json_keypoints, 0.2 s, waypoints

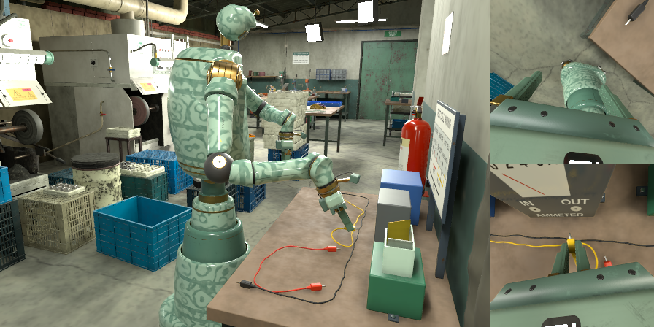R 437 -435 56, 49 -8 -87, -16 -99 0, 13. L 321 178 97, 0 0 -100, 0 -100 0, 110. Base. Camera 89 -1508 510, 3 97 -23, 100 -3 0
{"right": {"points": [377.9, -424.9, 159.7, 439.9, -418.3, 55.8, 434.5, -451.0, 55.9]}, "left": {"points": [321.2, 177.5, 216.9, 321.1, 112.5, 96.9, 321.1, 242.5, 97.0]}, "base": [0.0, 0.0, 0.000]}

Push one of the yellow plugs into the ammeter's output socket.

{"right": {"points": [388.3, -420.9, 160.3, 448.5, -429.7, 56.4, 442.4, -448.8, 56.4]}, "left": {"points": [321.2, 177.4, 217.0, 321.2, 112.4, 97.0, 321.2, 242.4, 97.1]}}
